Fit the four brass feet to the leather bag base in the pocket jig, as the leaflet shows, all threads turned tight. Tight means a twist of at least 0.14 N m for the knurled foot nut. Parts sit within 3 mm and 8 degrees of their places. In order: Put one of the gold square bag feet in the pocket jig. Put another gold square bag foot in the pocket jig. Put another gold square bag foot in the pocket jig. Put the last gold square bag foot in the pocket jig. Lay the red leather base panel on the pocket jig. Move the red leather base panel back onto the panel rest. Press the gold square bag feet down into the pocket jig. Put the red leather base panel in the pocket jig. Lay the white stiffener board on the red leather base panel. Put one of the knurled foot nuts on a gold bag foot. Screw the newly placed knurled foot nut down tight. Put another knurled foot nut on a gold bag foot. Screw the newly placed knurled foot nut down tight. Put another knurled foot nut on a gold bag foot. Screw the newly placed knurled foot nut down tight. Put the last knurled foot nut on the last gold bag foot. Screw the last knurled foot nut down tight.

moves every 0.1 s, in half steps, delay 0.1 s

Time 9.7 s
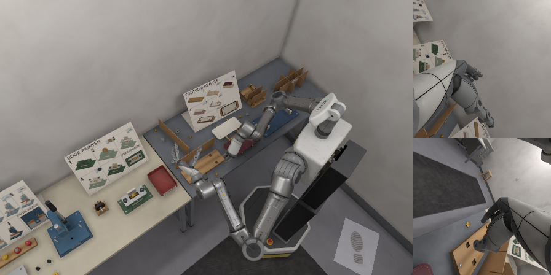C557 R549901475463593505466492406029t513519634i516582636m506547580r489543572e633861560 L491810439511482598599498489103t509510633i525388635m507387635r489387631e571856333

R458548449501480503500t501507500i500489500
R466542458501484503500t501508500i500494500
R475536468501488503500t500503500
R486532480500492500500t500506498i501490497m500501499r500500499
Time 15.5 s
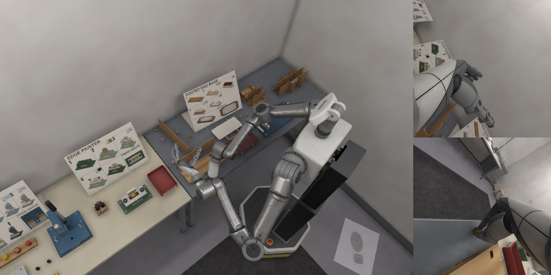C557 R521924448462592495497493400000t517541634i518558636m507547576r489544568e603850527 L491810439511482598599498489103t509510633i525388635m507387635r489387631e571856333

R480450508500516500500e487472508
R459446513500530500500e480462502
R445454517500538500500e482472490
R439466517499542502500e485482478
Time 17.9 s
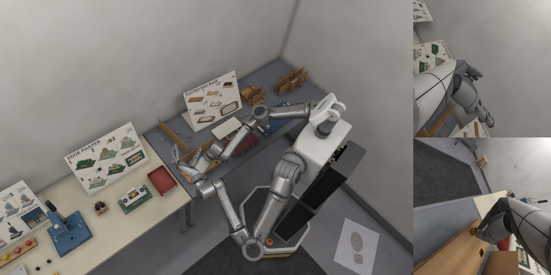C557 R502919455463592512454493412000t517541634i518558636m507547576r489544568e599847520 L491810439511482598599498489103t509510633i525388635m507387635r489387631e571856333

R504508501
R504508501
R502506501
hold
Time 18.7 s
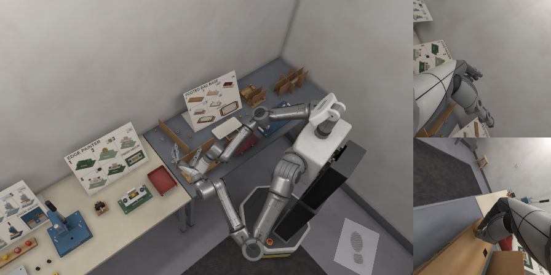C557 R502922455463592512454493412000t517541634i518558636m507547576r489544568e600848519 L491810439511482598599498489103t509510633i525388635m507387635r489387631e571856333

hold
hold
R504496499
hold
R504498499
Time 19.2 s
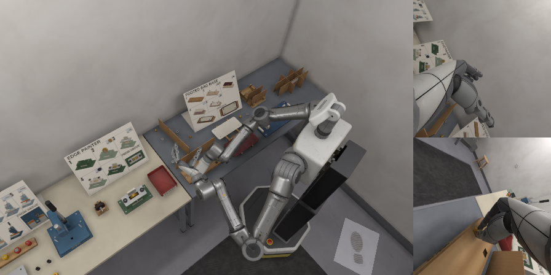C557 R502921455463592512454493412000t517541634i518558636m507547576r489544568e600848519 L491810439511482598599498489103t509510633i525388635m507387635r489387631e571856333

hold
hold
Rt500502500i500499500
Rt500501500i500499500
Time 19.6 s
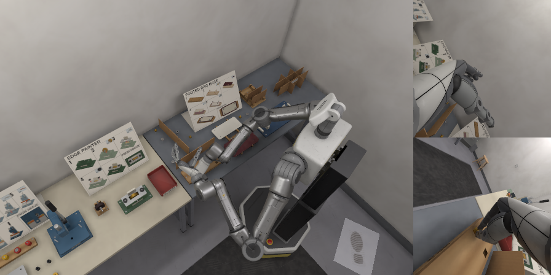C557 R502922455463592512454493412000t517541634i518558636m507547576r489544568e600849519 L491810439511482598599498489103t509510633i525388635m507387635r489387631e571856333

Rt500499500i500501500
hold
Rt500498500i500501500
Ri500501500
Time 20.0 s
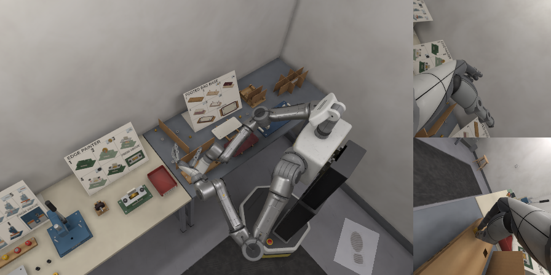C557 R502922455463592512454493412000t517539634i518559636m507547576r489544568e600849519 L491810439511482598599498489103t509510633i525388635m507387635r489387631e571856333

Rt499495500i499505500
Rt499495500i499507500m500500502r500500502
Rt499497500r500500503
Rm500500502
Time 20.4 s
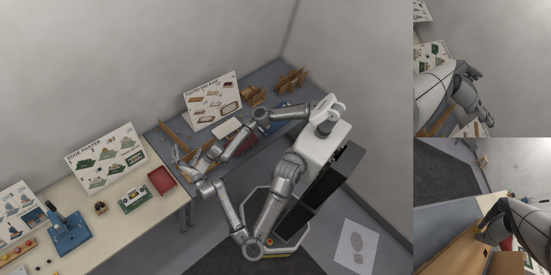C557 R502922455463592512454493412005t516535635i517564636m507547577r489544569e600849519 L491810439511482598599498489103t509510633i525388635m507387635r489387631e571856333

Rm500500502r500500502
hold
Ri500501500
hold
R507488505500502500500
R511470510500504500500
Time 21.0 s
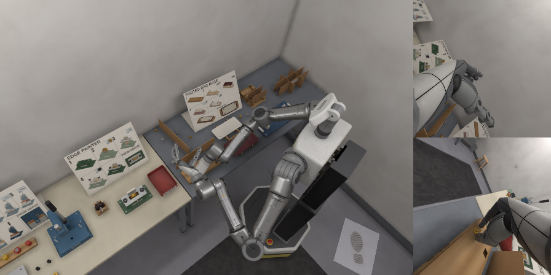C557 R502921455463592512454493412007t516534635i517567636m507547580r489544571e600849519 L491810439511482598599498489103t509510633i525388635m507387635r489387631e571856333

R524464529500510500500e507494547
R541470553500518500500e526510571
R554478574500526500500
R561484585500530500500
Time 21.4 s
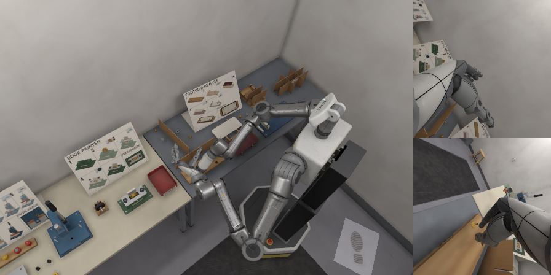C557 R507916461464592515447493415007t516534635i517567636m507547580r489544571e603849529 L491810439511482598599498489103t509510633i525388635m507387635r489387631e571856333

R563488586500530500500
R565490586500530500500
R564490588500532500500
R564492588503532499500
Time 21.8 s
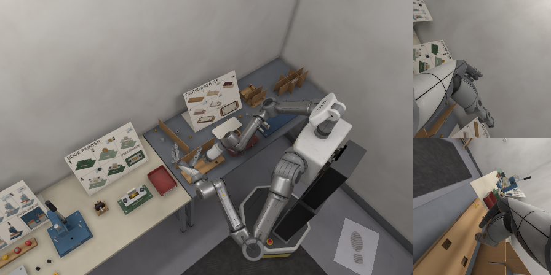C557 R522912481468592522428492431007t516534635i517567636m507547580r489544571e618859545 L491810439511482598599498489103t509510633i525388635m507387635r489387631e571856333

R564492588503532499500e562520552
R562492590503532499500e563516550
R561494591501532498500e565516544
R559498591501532498500e565516540
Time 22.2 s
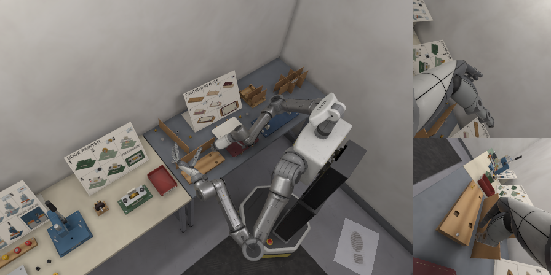C557 R536911500474592529414492449007t516534635i517567636m507547580r489544571e633864557 L491810439511482598599498489103t509510633i525388635m507387635r489387631e571856332

R559498593502532501500e566512536
R558500595502534501500e565510533
R556500594503534499500
R554502593501534498500
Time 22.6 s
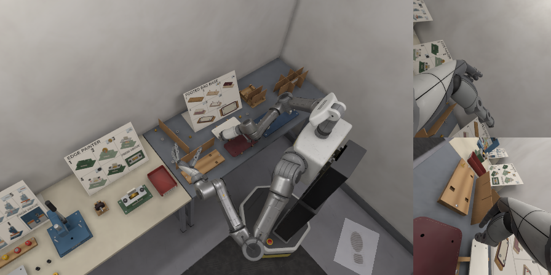C557 R549910519482592534405492471007t516534635i517567636m507547580r489544571e648867564 L491810439511482598599498489103t509510633i525388635m507387635r489387631e571856332

R551504596501534498500
R550506598503534499500
R550506598502534501500e556498522
R550506598502534501500e554494521
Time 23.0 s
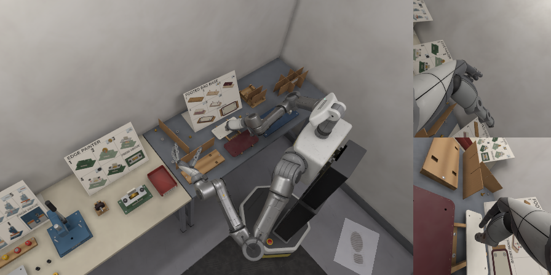C557 R560911539491592537400492495007t516534635i517567636m507547580r489544571e662869569 L491810439511482598599498489103t509510633i525388635m507387635r489387631e571856332

R548508598503534499500e551494518
R547506597501534498500e547496512
R547506595500534500500e545494511
R544504592502532501500e540492512
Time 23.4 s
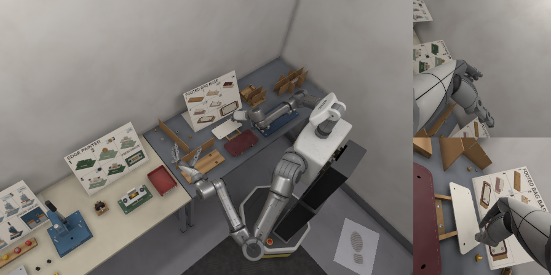C557 R571913560501592538402493520007t516534635i517567636m507547580r489544571e674867573 L491810439511482598599498489103t509510633i525388635m507387635r489387631e571856332

R540506580503528499500e533494509
R534508567503522499500e525496507
R527512550502518501500e520500503
R517518529500512500500
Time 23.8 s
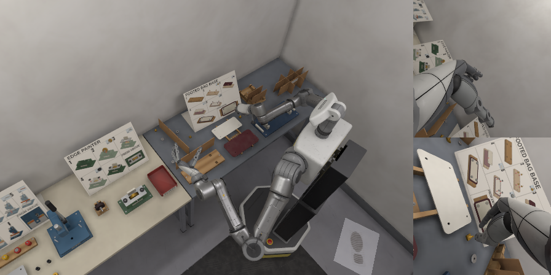C557 R580915575508592538408493538007t516534635i517567636m507547580r489544571e682866575 L491810439511482598599498489103t509510633i525388635m507387635r489387631e571856332

R509516516
hold
R504500501502500501500
hold
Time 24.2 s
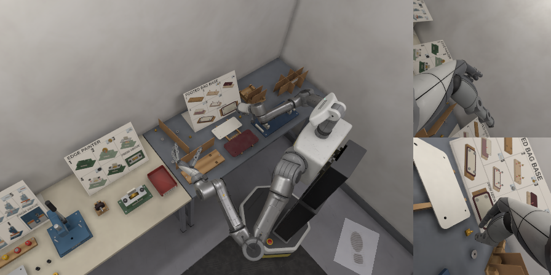C557 R581917578510592538409493541007t516534635i517567636m507547580r489544571e684866574 L491810439511482598599498489103t509510633i525388635m507387635r489387631e571856332

hold
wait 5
R500500500
hold
hold
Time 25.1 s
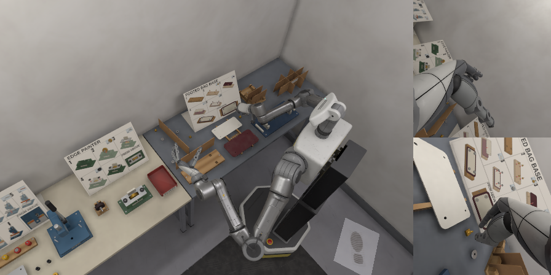C557 R581917578510592538409492541007t516534635i517567636m507547580r489544571e684867574 L491810439511482598599498489103t509510633i525388635m507387635r489387631e571856332

hold
R502512501
R500526500
R500530500
R502524501
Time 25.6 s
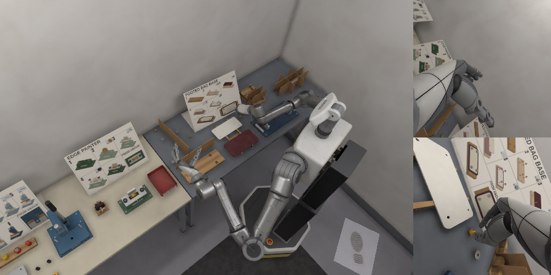C557 R581921578510592538409493541007t516534635i517567636m507547580r489544571e684868573 L491810439511482598599498489103t509510633i525388635m507387635r489387631e571856332

R502518501
R502512501
R502506501
hold
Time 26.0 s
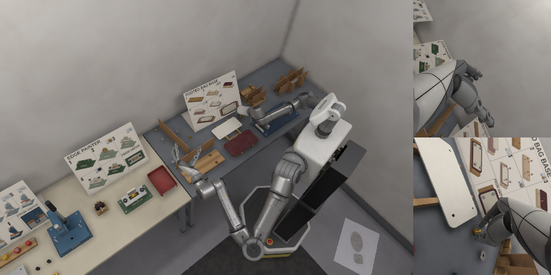C557 R580925578510592538409492541007t516534635i517567636m507547580r489544571e684870572 L491810439511482598599498489103t509510633i525388635m507387635r489387631e571856332

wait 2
Rt501504500i500496500
Rt501506500i500494500
Rt501506500i500494500
Rt501505500i501494500
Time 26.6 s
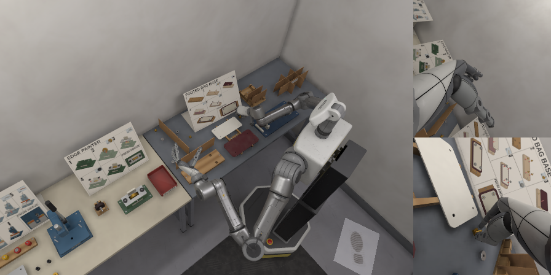C557 R580925578510592538409492541002t516537635i517564636m507547580r489544571e684870572 L491810439511482598599498489103t509510633i525388635m507387635r489387631e571856332

Rt501505500i501494500
Rt501505500i501494500
Rt500504498i500495498r500500499
Rm500500498r500500498
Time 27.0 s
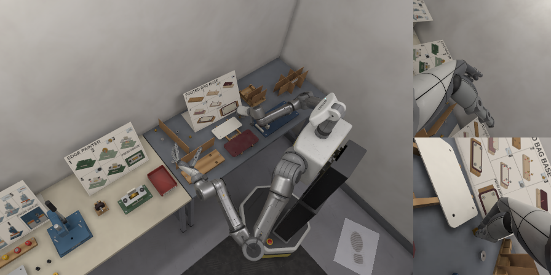C557 R580925578510592538409492541000t517541635i518559637m507547580r489544571e684870572 L491810439511482598599498489103t509510633i525388635m507387635r489387631e571856332

Rm500500497r500500497
Ri500499499m500500497r500500497
hold
hold
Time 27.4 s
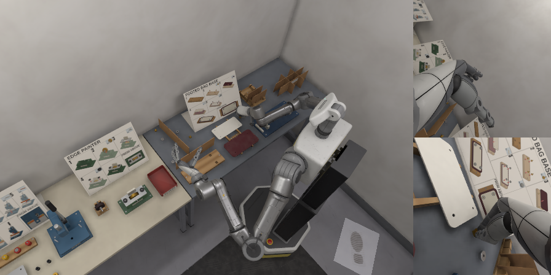C557 R580925578510592538409492541000t517539635i518556636m507547577r489544568e684870572 L491810439511482598599498489103t509510633i525388635m507387635r489387631e571856332

R501480496500498500500
R498460487500494500500
R491446465500482500500e491474520
R482444443500468500500m500500499r500501499
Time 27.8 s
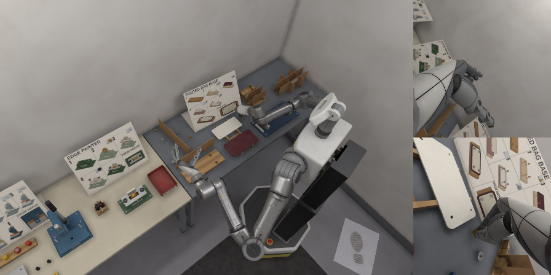C557 R580921577509592538408492539000t517539635i518556636m507547577r489544567e684869573 L491810439511482598599498489103t509510633i525388635m507387635r489387631e571856332

R475454421500458500500
R469470408498454499500
R464484403498454499500e463490502
R461492399500454500500e456492499
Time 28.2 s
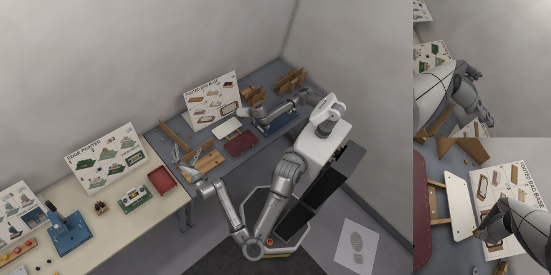C557 R574912562498592540401493513000t517539635i518556636m507547576r489545567e680864576 L491810439511482598599498489103t509510633i525388635m507387635r489387631e571856332

R463498400499454502500e453494496
R463498400497454501500e451496495
R462496402498452499500e447492494
R463496400498452499500e441486494
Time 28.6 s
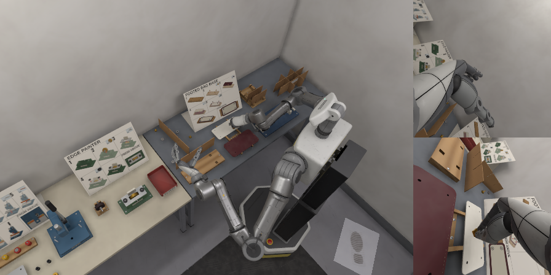C557 R564911541485592537402492480000t517539635i518556636m507547576r489545567e670863575 L491810439511482598599498489103t509510633i525388635m507387635r489387631e571856332

R463496400497452501500e437482493
R462496402497452501500
R462494402498452499500
R462496402498454499500
